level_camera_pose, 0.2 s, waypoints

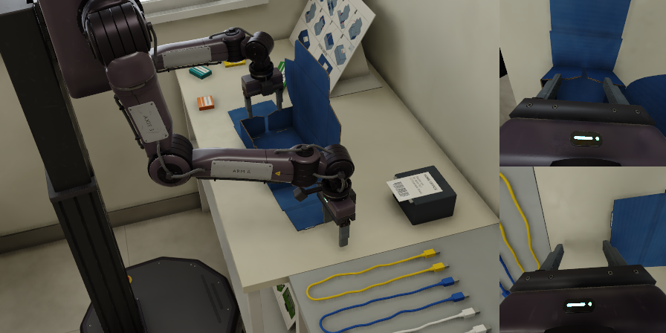R 124 1064 1009, 0 100 0, -34 0 94, 76. L -35 1012 1456, 1 100 0, 94 0 34, 82. Base. Camera 1099, -5 64 76, 100 8 0
R531766502500600500466500594076 L491753614501600500594500534082 B500500500

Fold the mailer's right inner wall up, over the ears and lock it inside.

R531770503500600500466500594076 L491757614499600499594502534083
